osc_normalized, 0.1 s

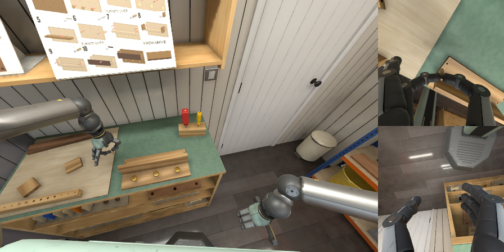R 261 -280 900, -1 0 -100, -20 98 1, 83, tips 0 -51 145, 23 50 147, 0 49 147, -23 50 147. L 524 442 999, -1 1 -100, 69 -72 -2, 2, tips 0 12 129, 23 -83 143, 0 -7 130, -23 -86 141. Base. Head 2 47. Camera 135 4 1644, 68 3 -73, 4 -100 0

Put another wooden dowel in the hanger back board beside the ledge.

[0.000, 0.000, 0.000, 0.000, 0.000, 0.000, -0.32, 0.000, 0.000, 0.000, 0.000, 0.000, 0.000, 0.000, 0.000, 0.000, 0.000, 0.000, 0.000, 0.027, -0.143, -0.021, 0.001, 0.007, -0.102, 1.00, 0.000, 0.000, 0.000, 0.000, 0.000, 0.000, 0.000, 0.000, 0.000, 0.000, 0.000, 0.000, 0.000, 0.000, 0.000, 0.000, 0.000]
